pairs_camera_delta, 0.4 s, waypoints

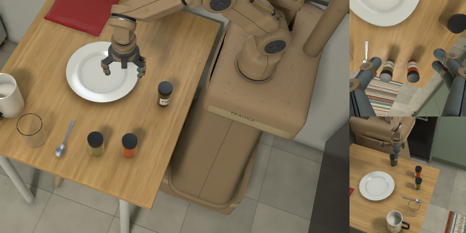R -136 -120 1164, -10 43 90, 99 -2 12, 70, tips 0 -44 122, 10 41 123, -10 41 123. Camera 1204, 10 -45 -89

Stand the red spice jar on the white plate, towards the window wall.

position x=-4 y=+73 z=-7 rotation rx=+2.1 ry=-7.8 rz=-14.7 grip=-14 thumb thumb_x=+0 thumb_y=+5 thumb_z=+0 index index_x=+0 index_y=-4 index_z=+0 middle middle_x=+0 middle_y=-4 middle_z=+0
